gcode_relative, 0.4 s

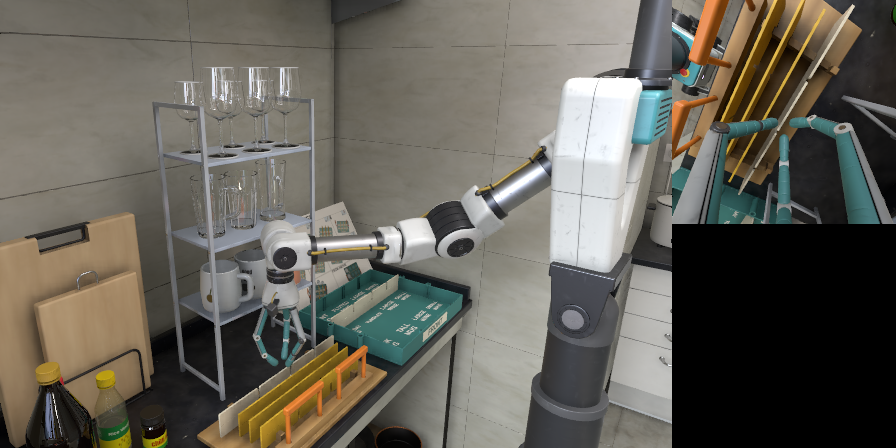R 576 134 99, 1 0 -100, 100 5 1, 21, tips 0 -17 199, 14 8 199, -15 9 199. Base. Camera -143 823 746, 60 -74 -31, -77 -63 1

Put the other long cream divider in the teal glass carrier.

G91 G1 X-0.7 Y-0.7 Z-24.7 A-0.1 B0.5 C0.0 S21.4
